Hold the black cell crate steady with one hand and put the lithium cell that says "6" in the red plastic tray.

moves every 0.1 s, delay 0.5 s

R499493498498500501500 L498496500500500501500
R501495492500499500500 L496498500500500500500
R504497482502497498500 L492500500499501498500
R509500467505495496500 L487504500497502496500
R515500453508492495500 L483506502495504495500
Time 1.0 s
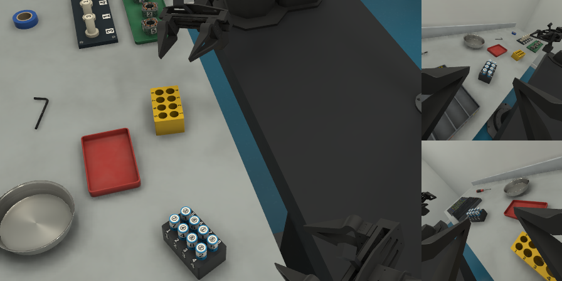C549 R485652427469530410408513536066 L523644326431543557564501577066

R520501443510492495500 L479509504493505494500
R522500437513492496460 L476512507492506493500
R520500440513495498460 L476514509492506494500
R514499449511497499467 L478513509493505495500
R509497465507498500500 L480512508494504497500
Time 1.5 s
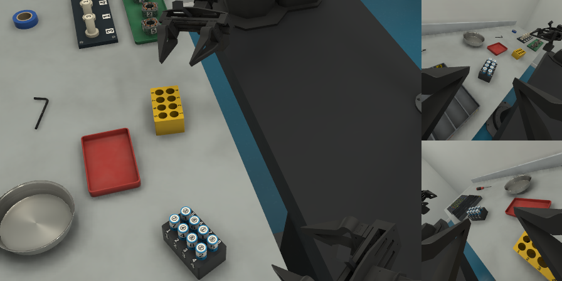C549 R486653424471533410407514535066 L522645326433546558565500576066

L482510507494504498500
L486505506496503499500
L490500503
hold
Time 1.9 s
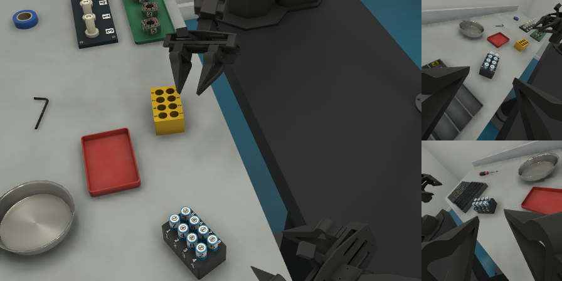C549 R492656406481548415406515530027 L516651328441556558570499572066

L494495500
hold
hold
R504494486501499500500 L492498502498500501500
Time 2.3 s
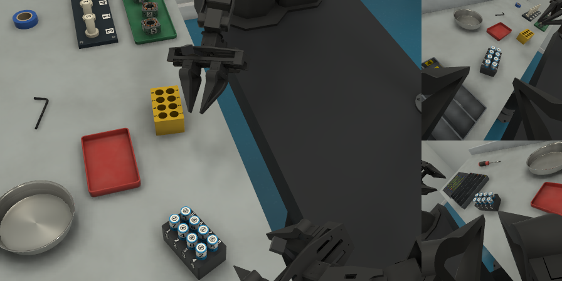C549 R494657398482555418405513529021 L512656331447563557573500568066

R509497476504499499500 L489502503497501500500
R513500464508500500500 L486508506496502498500
R516501456510503501500 L484512508495503498500
R514500451511507505500 L484515510494504498500
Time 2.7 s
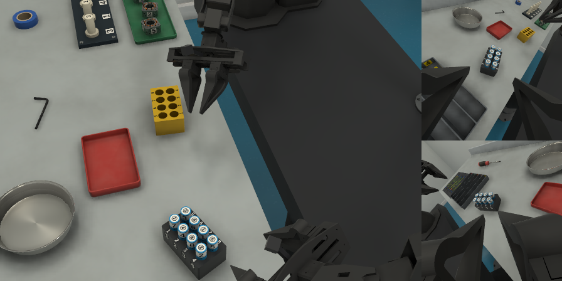C549 R494657398482555418405513530021 L511657331448564557573500568066

R510499449511510509500 L484518511493504498500
R505495452508514511500 L484519512494504499500
R501491457505516512500 L484520514494504499500
R498488464500518513500 L484521514495504500500
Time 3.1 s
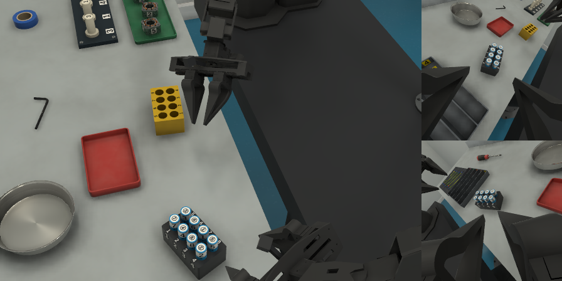C549 R496659391483561423406513531021 L509659332450567555574500567066

R497486469497518513500 L485521514496503500500
R497489474494517512500 L487519511497502500500
R497492479494514510500 L489516509498501500500
R497496484494509507500 L492511506
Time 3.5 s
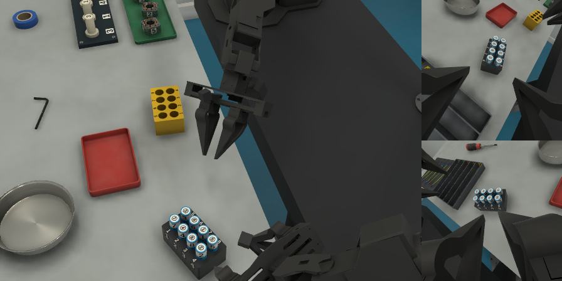C549 R499662376469569435410502545021 L506667335456573552577502563066

R497498488495505505500 L494507504499500501500
R497496491
hold
hold
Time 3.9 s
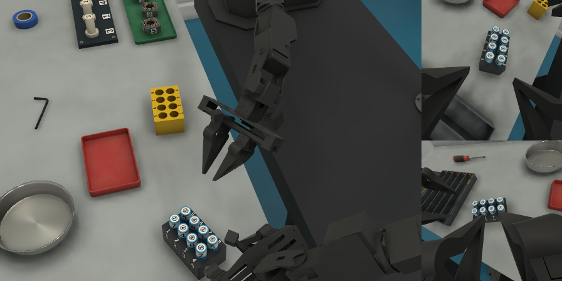C549 R498663367448564443422492562021 L503675339459576550580503560066

hold
R499489495 L494500505500500502500
R498492492497500500500 L491504508
R497496490497499500500 L489508512
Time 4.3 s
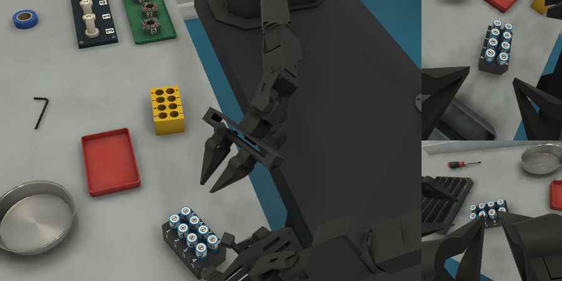C549 R498666365442560445426490567021 L503679340460577549580503560066

R495501489498499500500 L487510515
R493504489498499500500 L485511516
R491505489 L484512515
R491504489 L484511514
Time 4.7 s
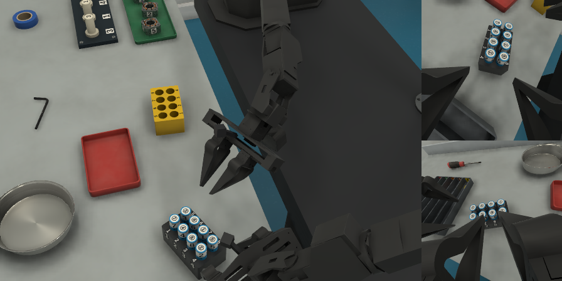C549 R497666364442560445426490567021 L502680340460577549580503560066

R493502490 L485509513
R495498491 L486508512
R496494492 L488506511
L490503508
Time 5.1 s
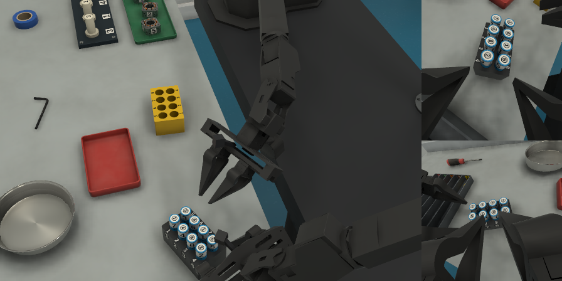C549 R497670362442560445426489566021 L500685345460577549580504559066

hold
hold
L494495503501500502488
hold
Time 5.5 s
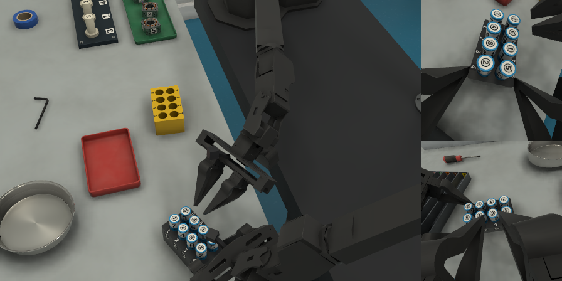C549 R495675360442560445426489566021 L497690348460577549580504559066

L494495503
hold
hold
L494495503501500502490
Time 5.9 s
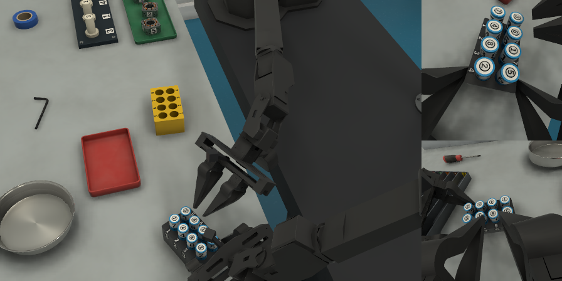C549 R495675360442560445426489566021 L496691349460577549580503560061

hold
hold
R498486497497499500500 L495495502
R498486497497498501500
R497490496
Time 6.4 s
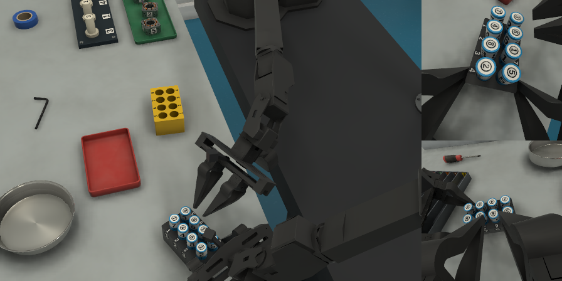C549 R495675360442560445426489566021 L496691349460577549580503560061

R495494495498499501500
R494496494
R493499493
R493498492
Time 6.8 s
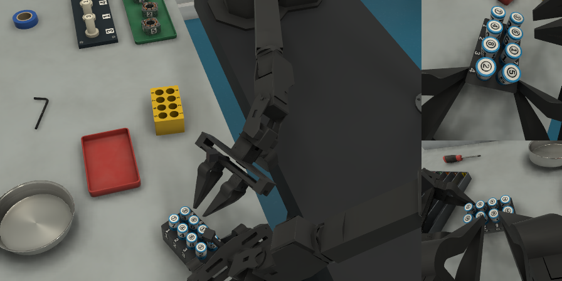C549 R495675359443560445426490566021 L496691349460577549580503560061

R493497492
R495494493
hold
hold
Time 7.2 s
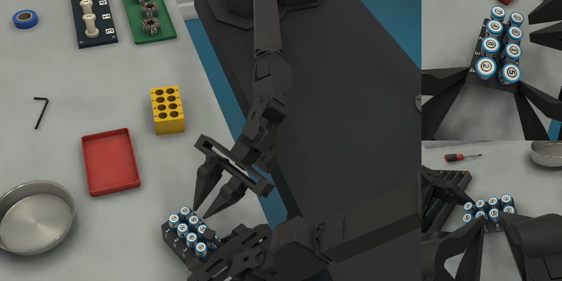C549 R494677359443560444425489565021 L496691349459577549580503560061

hold
R500487495497500500489
hold
hold
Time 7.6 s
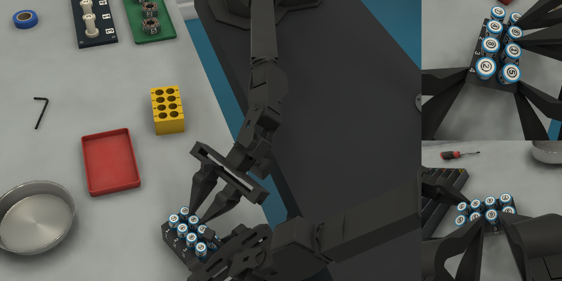C549 R492680358443560444425489565021 L496691349459577549580503560061

hold
R501486495
R500477496496500500500
R500466497
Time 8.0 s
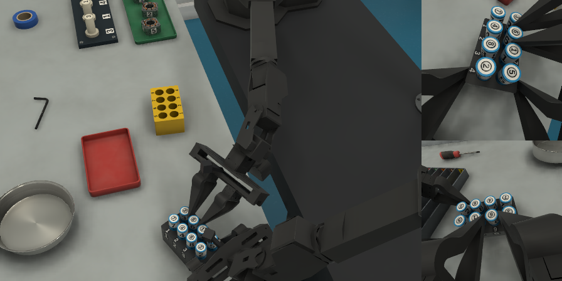C549 R492680358443560444425489565019 L496691349459577549580503560061

R499456497495500500500
R499446497
R498436497
R497430497493501501500
R496426498
R494425500493502500500
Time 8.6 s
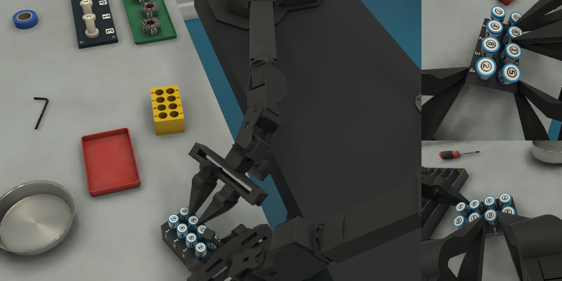C549 R492680358443561445425488565017 L496691349459577549580504560061

R486431506494503500500
R476438513493504500500
R463447522493507500500
R453457531494509501500
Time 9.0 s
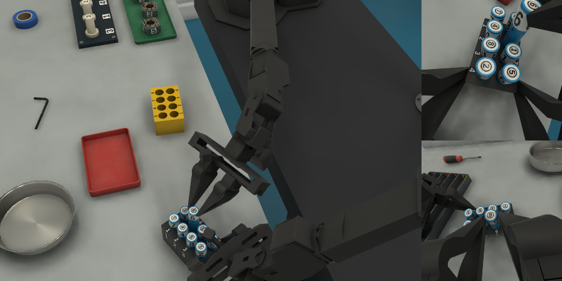C549 R492671359443561445425488565017 L496691349460577549580504560061

R447465536495511501500
R446469539495511501500
R449473540495511501500
R452476540495511502500
